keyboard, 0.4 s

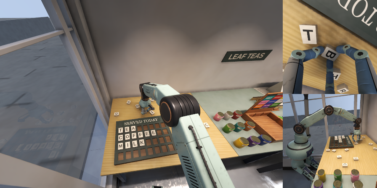R 28 649 512, 0 100 1, -99 0 -13, 33, tips 0 -24 147, 22 12 147, -21 12 147. Base. Camera 671, 0 66 75, 100 0 0

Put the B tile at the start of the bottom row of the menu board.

> r12 x17 thumb 0 8 -2 index -8 -4 -5 middle 9 -4 -3
